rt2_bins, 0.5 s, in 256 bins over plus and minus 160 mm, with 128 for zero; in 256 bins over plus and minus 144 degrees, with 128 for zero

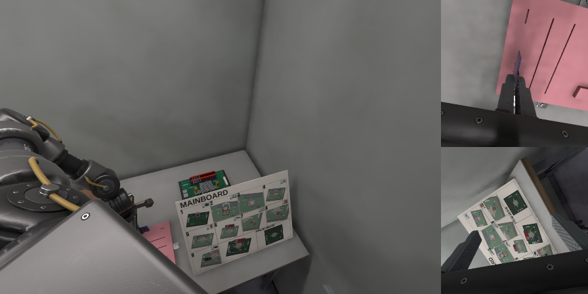R 327 -127 980, 67 53 -51, -51 -16 -84, 110. L 200 504 862, 0 0 -100, -60 -80 0, 4. Base. Head 34 43. Camera 119 48 1625, 60 41 -69, 57 -82 0

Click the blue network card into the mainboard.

0 128 128 128 128 128 128 0 202 124 176 128 128 128 255 128 128 128 128 128
